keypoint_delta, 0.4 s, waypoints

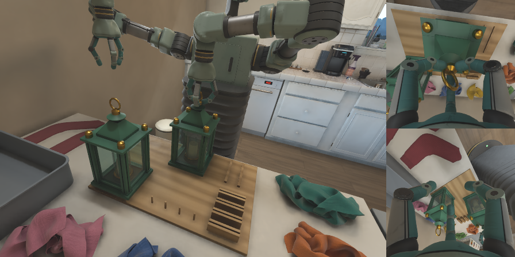R -306 170 755, 0 100 0, 100 0 8, 63, tips 0 -40 147, 34 20 147, -34 19 147. L 43 256 623, 0 100 0, 96 0 26, 19, tips 0 18 132, 16 -8 132, -15 -8 132. Base. Camera 530, 5 50 87, 100 -9 0

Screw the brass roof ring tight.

R500500500496500500505500501i500500500m500500500 L500499500501500500500500502t500501500i500499500m499500500 B500500500
